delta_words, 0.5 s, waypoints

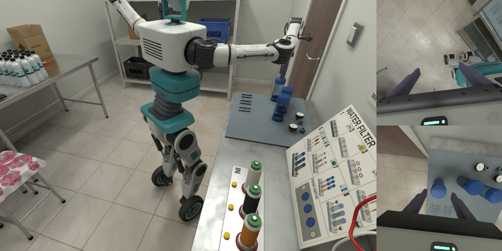R 528 453 1090, -1 100 -1, -34 -1 -94, 78. L -128 257 1344, 0 100 0, 62 0 -79, 128. Base. Camera 633, -2 59 80, 100 3 0

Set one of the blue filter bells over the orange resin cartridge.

R right 1 down 46 away 1 tipaway 0 L right 0 B500500500
